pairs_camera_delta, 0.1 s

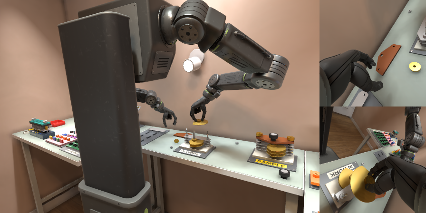R 194 64 963, 8 98 21, -97 3 26, 18, tips 12 23 105, 20 53 106, 5 53 105, -9 35 47, -18 35 43. L 61 106 1152, 11 98 17, -89 17 -42, 44, tips 13 -11 104, 20 -67 105, 6 -68 105, -9 -34 54, -18 -33 49. Base. Camera 425, -8 -98 -20

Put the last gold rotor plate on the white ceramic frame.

R: position x=-24 y=+17 z=-14 rotation rx=-1.0 ry=-12.7 rz=-2.6 grip=-15 thumb thumb_x=+2 thumb_y=+15 thumb_z=-4 index index_x=-2 index_y=-9 index_z=-3 middle middle_x=+0 middle_y=-5 middle_z=-2 ring ring_x=+0 ring_y=+0 ring_z=+0 little little_x=+0 little_y=+0 little_z=+0 | L: position x=-37 y=+16 z=+71 rotation rx=-2.3 ry=-16.9 rz=-4.1 grip=+1 thumb thumb_x=+0 thumb_y=+0 thumb_z=+0 index index_x=+0 index_y=+0 index_z=+0 middle middle_x=+0 middle_y=+0 middle_z=+0 ring ring_x=+0 ring_y=+0 ring_z=+1 little little_x=+1 little_y=+0 little_z=+1
